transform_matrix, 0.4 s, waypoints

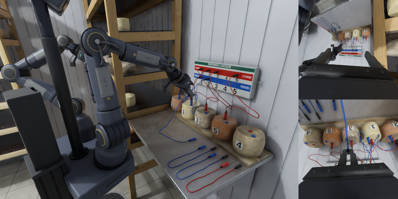R 476 -315 1136, 60 -23 -76, 36 93 0, 10. L 229 104 1292, 52 -63 -58, 77 64 0, 110. Base. Camera -213 -681 1404, 67 65 -36, 68 -73 -5
right matrix: -0.713 0.360 0.602 0.476 0.274 0.933 -0.233 -0.315 -0.645 -0.001 -0.764 1.136; gripper: 0.010
left matrix: -0.371 0.768 0.522 0.229 0.440 0.640 -0.629 0.104 -0.818 -0.004 -0.576 1.292; gripper: 0.110
base: 0.000 0.000 0.000

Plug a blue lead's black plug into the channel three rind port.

right matrix: -0.713 0.359 0.602 0.525 0.273 0.933 -0.233 -0.301 -0.646 -0.001 -0.764 1.196; gripper: 0.000
left matrix: -0.370 0.768 0.523 0.229 0.440 0.641 -0.630 0.104 -0.818 -0.003 -0.575 1.292
